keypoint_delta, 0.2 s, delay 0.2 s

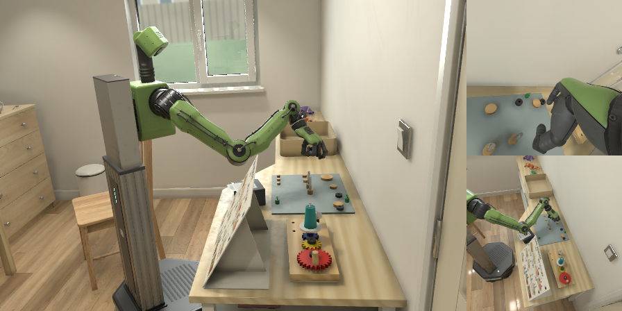R 295 563 1537, 0 100 0, 67 0 -75, 29, tips 16 16 107, 16 77 107, 7 43 74, -10 40 66. Base. Camera 737, -2 32 95, 100 6 0

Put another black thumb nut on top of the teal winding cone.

R500500502497499503503499497t500500500i500500500m500500500r500500500 B503500475
